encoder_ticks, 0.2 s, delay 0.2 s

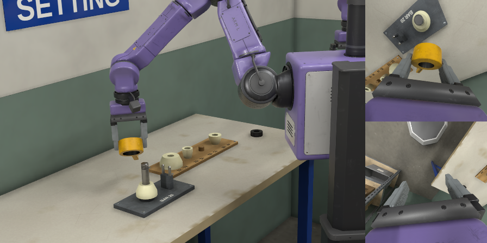R joints 144 35 68 119 103 99 -138, 351 -76 283, 0 0 -100, 0 100 0, 94. L joints 154 11 -79 121 48 -56 -80, 162 592 147, 0 -1 -100, -12 99 -1, 68. Torso joints 721. Base. Camera -1397 468 697, 95 -1 -30, -3 -100 -4
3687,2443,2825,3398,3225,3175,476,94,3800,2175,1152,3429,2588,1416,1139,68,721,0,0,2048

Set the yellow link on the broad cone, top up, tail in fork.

3688,2446,2825,3400,3224,3174,477,94,3831,2127,1041,3529,2584,1422,762,59,721,0,0,2048
